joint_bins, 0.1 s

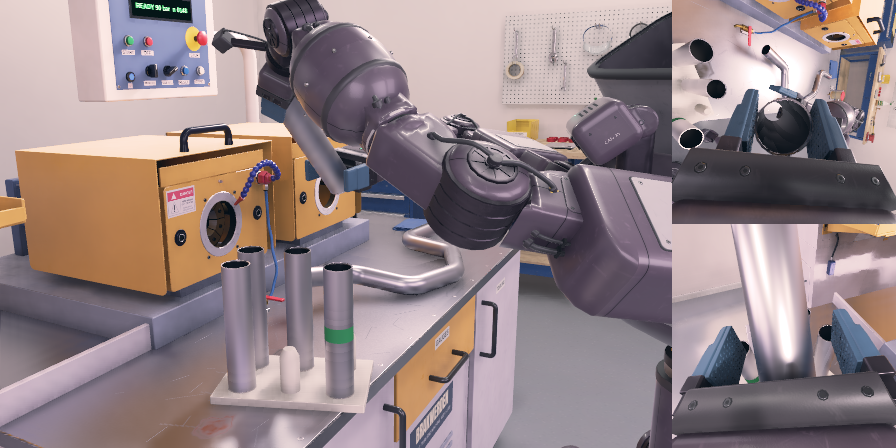R joints -31 99 71 136 -147 20 67, 614 -288 364, 87 48 -12, 50 -86 10, 87. L joints 131 21 -39 59 -80 76 35, 709 -225 499, -2 -81 -59, -58 -47 67, 48. Torso joints 111. Camera 904 784 535, -26 -94 -23, -96 27 -2

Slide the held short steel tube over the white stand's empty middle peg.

114 121 143 131 136 125 120 255 128 128 128 128 128 128 128 102 128
